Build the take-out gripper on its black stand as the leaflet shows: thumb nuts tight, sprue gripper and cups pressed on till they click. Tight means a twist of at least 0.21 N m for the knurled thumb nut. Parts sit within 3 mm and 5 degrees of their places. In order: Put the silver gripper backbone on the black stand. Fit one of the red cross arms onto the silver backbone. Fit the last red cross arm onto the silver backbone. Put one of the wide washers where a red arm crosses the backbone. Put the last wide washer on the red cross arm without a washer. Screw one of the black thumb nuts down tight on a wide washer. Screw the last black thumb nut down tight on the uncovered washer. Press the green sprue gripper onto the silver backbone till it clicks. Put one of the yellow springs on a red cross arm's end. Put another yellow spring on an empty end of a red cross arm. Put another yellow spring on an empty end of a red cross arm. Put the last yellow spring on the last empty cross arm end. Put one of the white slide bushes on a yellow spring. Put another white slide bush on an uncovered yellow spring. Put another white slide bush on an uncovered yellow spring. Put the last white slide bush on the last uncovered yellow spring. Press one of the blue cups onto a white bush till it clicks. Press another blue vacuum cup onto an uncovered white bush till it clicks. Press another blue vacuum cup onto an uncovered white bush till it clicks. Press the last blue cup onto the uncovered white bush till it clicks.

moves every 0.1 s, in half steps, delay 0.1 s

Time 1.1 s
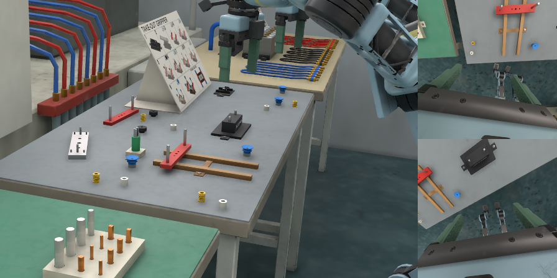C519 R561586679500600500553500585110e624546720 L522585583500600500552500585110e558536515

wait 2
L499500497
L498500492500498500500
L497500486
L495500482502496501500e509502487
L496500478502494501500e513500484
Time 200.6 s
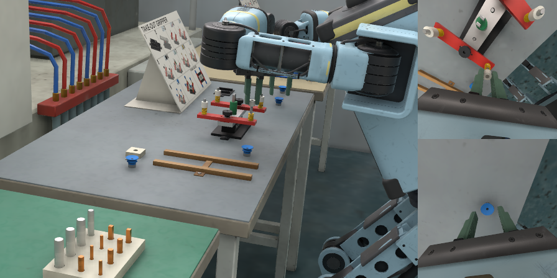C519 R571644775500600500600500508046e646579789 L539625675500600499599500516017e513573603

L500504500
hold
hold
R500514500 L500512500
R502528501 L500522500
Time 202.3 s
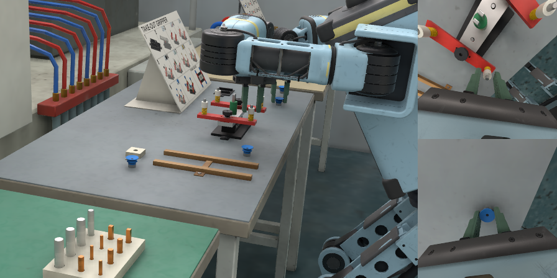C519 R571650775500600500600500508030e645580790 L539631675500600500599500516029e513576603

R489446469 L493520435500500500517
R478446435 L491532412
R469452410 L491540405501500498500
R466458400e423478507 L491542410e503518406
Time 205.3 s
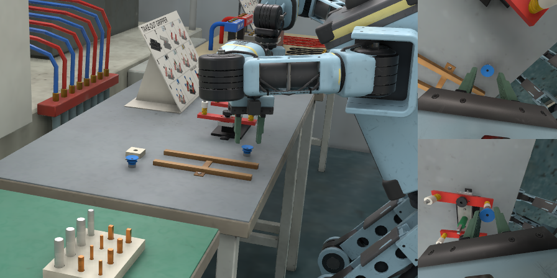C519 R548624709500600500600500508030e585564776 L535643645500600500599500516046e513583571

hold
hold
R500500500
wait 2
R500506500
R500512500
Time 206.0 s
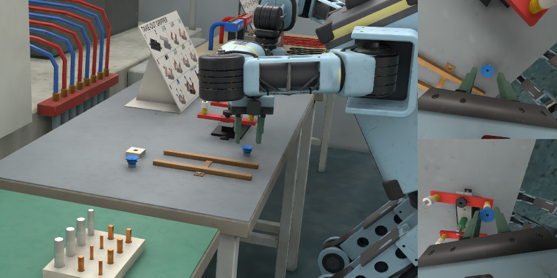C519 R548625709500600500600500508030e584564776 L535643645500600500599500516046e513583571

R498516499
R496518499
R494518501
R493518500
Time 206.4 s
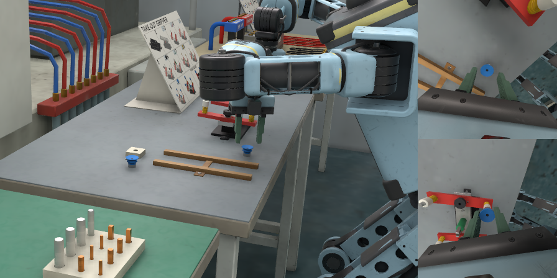C519 R549626709500600500600500508030e584565776 L536643645500600500599500516046e513583571

hold
hold
R494508501e500498500
R496500502e501492498
R499494502
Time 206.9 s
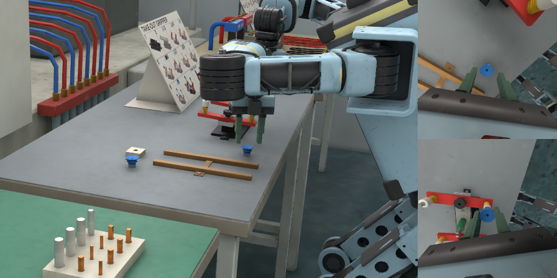C519 R548626709500600500600500508030e584564776 L535643645500600500599500516046e513583571

R502494501
hold
hold
hold
R500498500 L500514500
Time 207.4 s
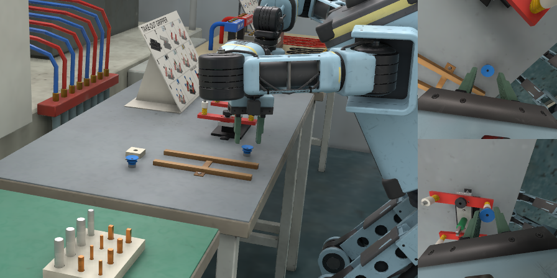C519 R548625709500600500600500508030e584564776 L535644645500600500599500516046e513583571

R502500501 L503528499
L503530499
R500500500 L500524500
L500516500
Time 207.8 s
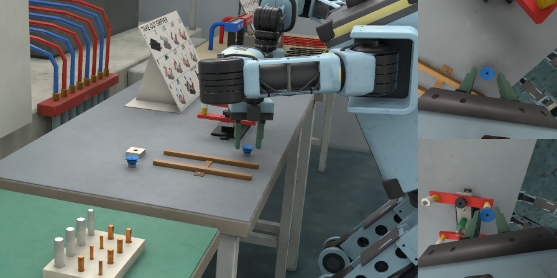C519 R548626709500600500600500508030e584564776 L535648645500600500599500516046e513586571

L500508500
hold
hold
R502500501500500500513 L502500501500500500472
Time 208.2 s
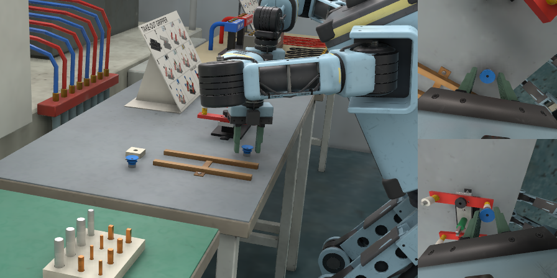C519 R548626709500600500600500508030e584564776 L535650645500600500599500516046e513587571

hold
hold
hold
R500496500 L500496500
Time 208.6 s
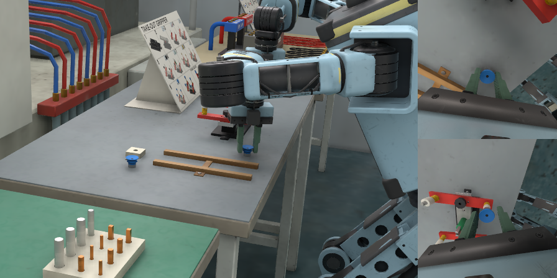C519 R548626709500600500600500508043e584564776 L535650645500600500599500516030e513587571

R500476500 L499476502
R502458508500500500503 L498452511
R509464540 L497434534
R520482574 L494426559e490454558
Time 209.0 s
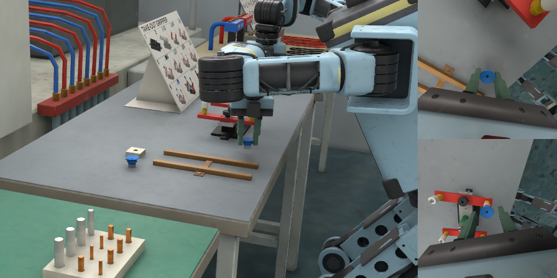C519 R549619712500600500600500508046e588562779 L535641648500600500599500516030e513582574

R526504594 L495426576
R527518600e597526543 L494430580
R527526597e598528537 L493436579
R527526597e597530528 L492444577
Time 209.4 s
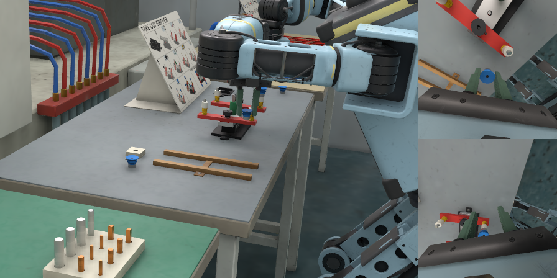C519 R555622733500600500600500508046e609567788 L534626665500600500599500516030e512573591

R528526598e595530520 L494466566
R527524600e589528514 L495488554
R525524599e585526506 L498500532
R525524599 L498500513
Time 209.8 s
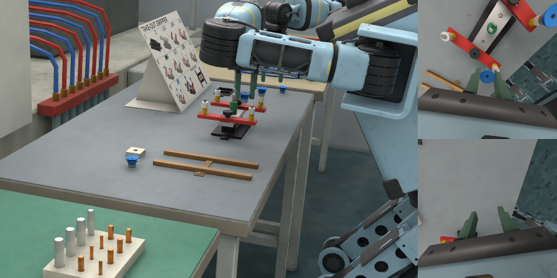C519 R561627752500600500600500508046e624572791 L533621676501600500599499516030e513571601

R527526597502500501500
R527526597
R527524600 L500500500
R525524599
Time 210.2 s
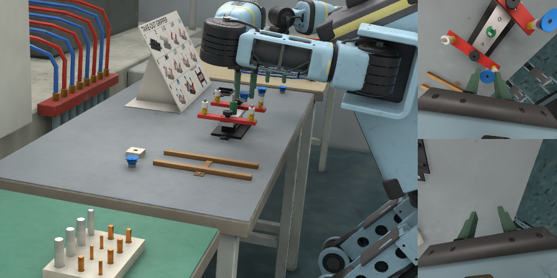C519 R567632773500600500600500508046e640577790 L533621676500600500599500516030e513571602

R525524599
R525524599 L500500500499500502500
R527524600
R528524598
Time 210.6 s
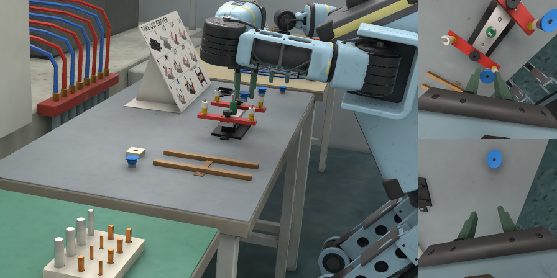C519 R573638797500600499600500508046e649579789 L533621677500600500599500516030e514570602

R525524592
R522522579
R515516560
R509512540
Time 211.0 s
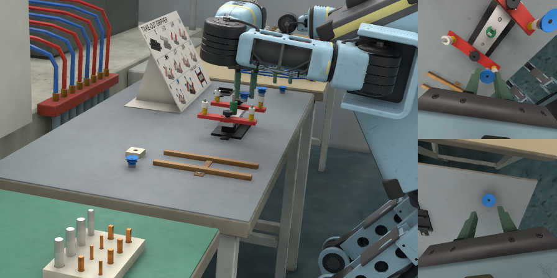C519 R578642813500600499600500508046e650579788 L533621677500600500599500516030e514570602

R504506519
hold
hold
hold
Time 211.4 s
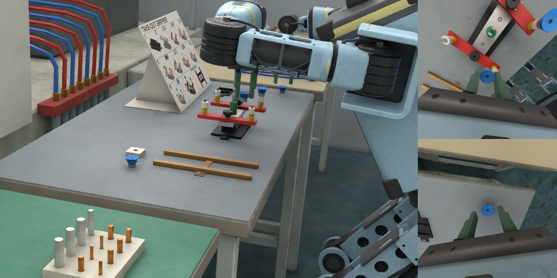C519 R579644817500600500600500508046e649579789 L533621677500600500599500516030e514570602

L514502497
L526502493
L529502493
L523504494
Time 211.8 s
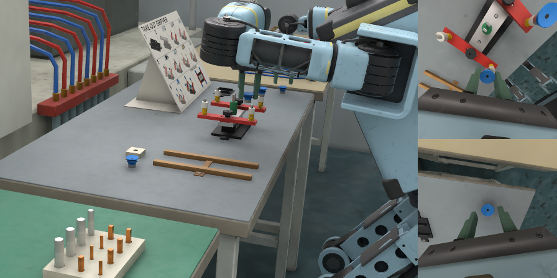C519 R579644817500600500600500508046e650579789 L537622676499600500599501516030e514571602

L514506497
L506508499
L501510503
L498510503
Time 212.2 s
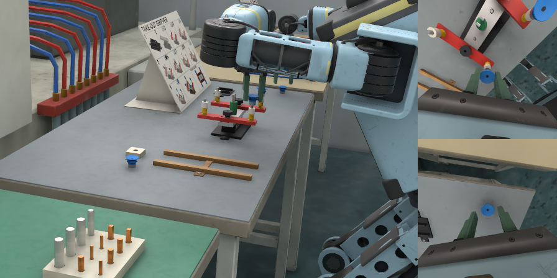C519 R579644817500600500600500508046e650579789 L539623675500600500599500516030e514571603

L499508502
L500506500
hold
hold
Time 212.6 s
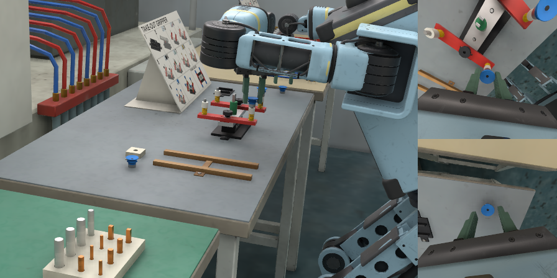C519 R579644817500600500600500508046e650579789 L539625675500600500599500516030e514572603

hold
L500506500
L499512502
L499514502
L496520502
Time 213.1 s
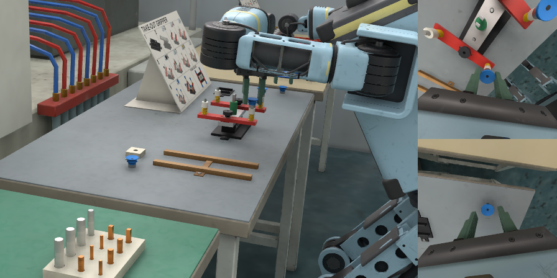C519 R579643817500600500600500508046e650579789 L539625675500600500599500516030e513573603

L495522504
L492522504
hold
L492518504501498498500
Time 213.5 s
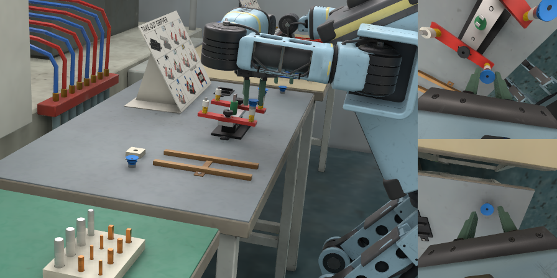C519 R579643817500600500600500508046e650579789 L540626675499600500599501516030e514573603

L493510503
L496500502
L496496502
L499494502
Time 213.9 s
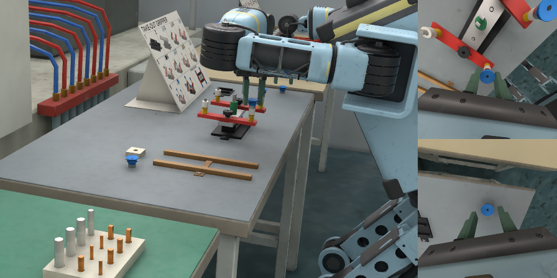C519 R579644817500600500600500508046e650579789 L539625675501600500599499516030e513573603

hold
hold
hold
R501514498 L500500500
R504526498 L500502500
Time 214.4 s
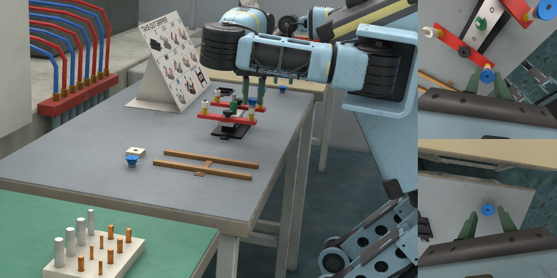C519 R579644817500600500600500508046e650579789 L539625675500600500599500517030e513573603

R504530498
R500526500
R499516502
R500508500
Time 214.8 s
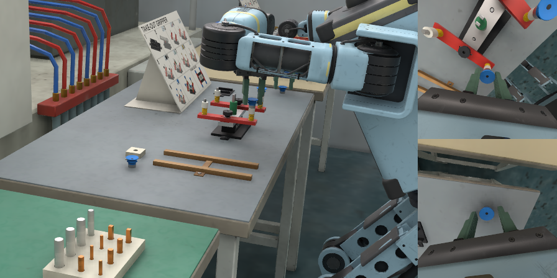C519 R579650817500600500600500508046e649580789 L539625675500600500599500517030e513573602

L500502500
hold
R500500500502500501472 L500502500500500500513
hold
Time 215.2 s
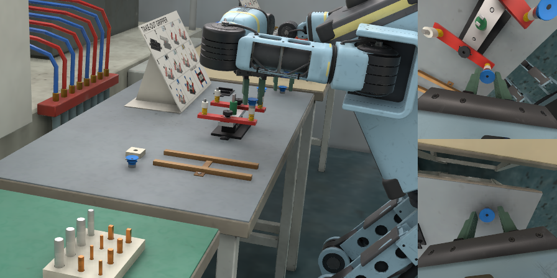C519 R579650817500600500600500508046e649580789 L539625675500600500599500517030e513573602

R500500500500500500500
hold
R500496500 L500496500
R496476495 L498476499
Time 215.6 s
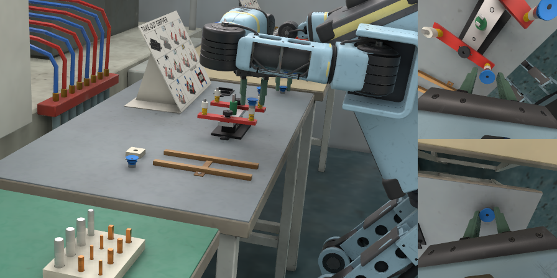C519 R579650817500600500600500508030e649580789 L539626675500600500599500517043e513573602

R490454486 L493458496499502502503
R473452458 L468462476500504500500e497476469
R454460428 L442478454500506500500e492488440
R443470412 L427500440500508500500e492502425
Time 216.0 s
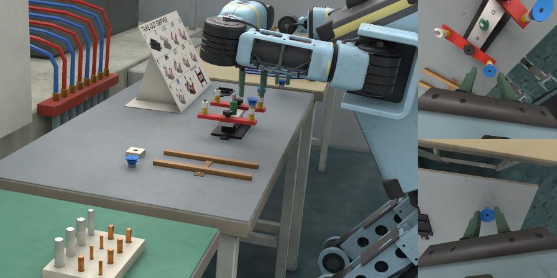C519 R577643813500600500600500508030e649579789 L536619673500600500599500515046e513570600

R441476408 L424516437500512500500
R443480409 L424528437500512500500
R443480409 L424532437500510500500
R443478409 L422530436500510500500
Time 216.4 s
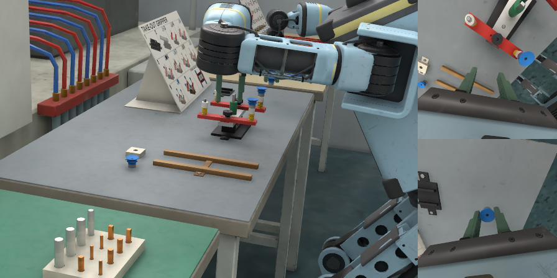C519 R564637793500600501600500508030e641578790 L520621660500600500600500508046e512572583

R441478408 L422530436499512502500
R441478408e427486502 L421528438499512502500
R443480409e421482496 L424528437500510500500e510510449
R443478409 L422528436500510500500
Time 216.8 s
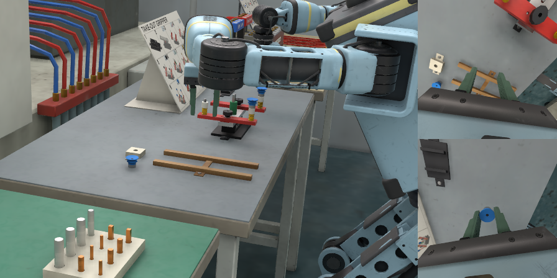C519 R551632773500600501600500508030e626577791 L503628646500600500600500499046e513577570

R443478409 L424528437499512502500
R443478409 L424530437499512502500
R442478411 L422530436500510500500
R442478411e411482467 L421530438500510500500
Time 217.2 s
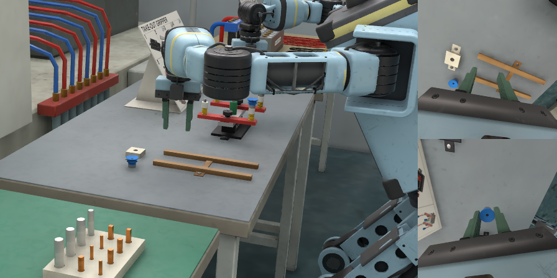C519 R539627754500600501600500508030e607574788 L487634632500600500600500491046e515580561

R442480411e411480460 L425528440499510502500
R443480412e418484457 L431526445499510502500
R447482417e425488454 L438524449
R456488432e440490460 L452518461501504503500
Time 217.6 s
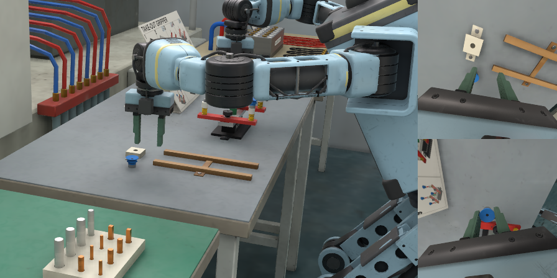C519 R526623734500600501600500508030e588570780 L471641619501600500599499483046e517583558

R468496450e455492467 L467512473e500500500
R483500472 L484506487
hold
R498502499498500499500
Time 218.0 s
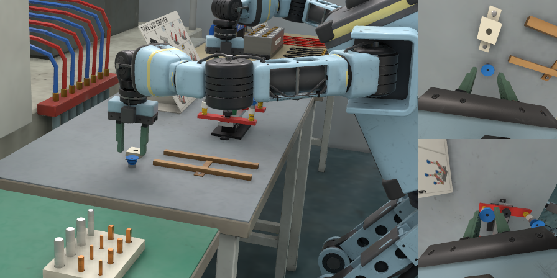C519 R519621723500600501600500508030e578568772 L463643613500600500598500482046e517583558

hold
hold
hold
hold
